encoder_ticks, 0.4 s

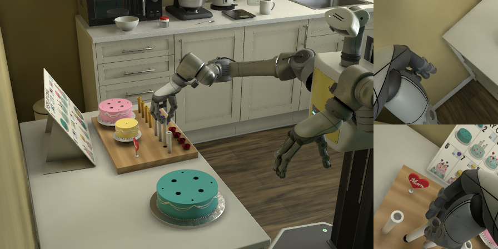R joints 56 55 -42 118 48 -92 63, 667 -222 149, 0 0 -100, 100 -2 0, 11, tips 16 36 133, 26 61 135, 7 65 135, -11 44 64. L joints 83 119 -64 103 -71 69 -172, 463 500 344, 0 0 -100, -100 0 0, 104, tips 9 10 133, 25 -112 135, 6 -113 135, -11 -113 131. Torso joints 583. Base. Camera 956 1390 947, -20 -87 -45, -97 23 -1
2684,2670,1568,3395,2600,1002,2769,11,16,36,133,26,61,135,7,65,135,-11,44,64,2987,3402,1317,3216,1239,2838,86,104,9,10,133,25,-112,135,6,-113,135,-11,-113,131,583,0,0,2048

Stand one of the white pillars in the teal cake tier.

2790,2667,1594,3380,2689,927,2775,0,17,48,129,25,56,133,6,59,132,-11,46,60,2987,3402,1317,3217,1239,2837,86,104,9,10,133,25,-112,135,6,-113,135,-11,-113,131,583,0,0,2048
